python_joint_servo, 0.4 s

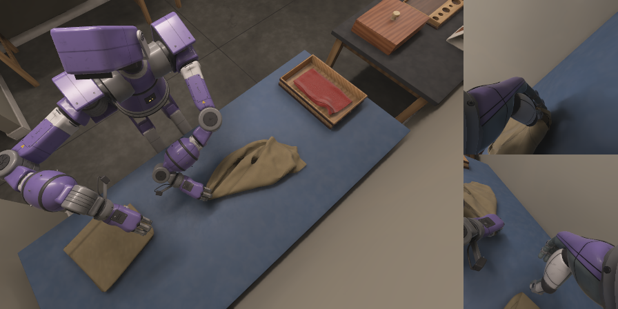R joints 95 82 -63 116 84 -60 10, 478 -309 223, 1 0 -100, 91 42 1, 50, tips 15 14 124, 21 80 125, 4 80 125, -13 80 122. L joints 92 -8 -102 78 16 -110 103, 515 -73 53, 27 34 -90, -88 -29 -38, 0, tips 11 -50 120, 22 -56 125, 3 -60 127, -13 -52 122. Torso joints 431. Base. Camera 779 -103 1059, -31 23 -92, 64 77 -3
right.servo_j([1.659, 1.437, -1.102, 2.025, 1.472, -1.044, 0.171])
right.gripper.move(0.050)
right.move_thumb(0.015, 0.014, 0.124)
right.move_index(0.021, 0.080, 0.125)
right.move_middle(0.004, 0.080, 0.125)
right.move_ring(-0.013, 0.080, 0.122)
left.servo_j([1.609, -0.136, -1.785, 1.365, 0.283, -1.918, 1.802])
left.gripper.move(0.000)
left.move_thumb(0.011, -0.050, 0.120)
left.move_index(0.022, -0.056, 0.125)
left.move_middle(0.003, -0.060, 0.127)
left.move_ring(-0.013, -0.052, 0.122)
torso.move(0.431)
base.move(0.000, 0.000, 0.000)

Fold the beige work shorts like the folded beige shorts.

right.servo_j([1.660, 1.437, -1.102, 2.026, 1.472, -1.044, 0.171])
left.servo_j([1.571, -0.126, -1.729, 1.373, 0.228, -1.914, 1.748])
left.gripper.move(0.011)
left.move_thumb(0.016, -0.031, 0.125)
left.move_index(0.021, -0.060, 0.125)
left.move_middle(0.004, -0.060, 0.125)
left.move_ring(-0.013, -0.061, 0.122)
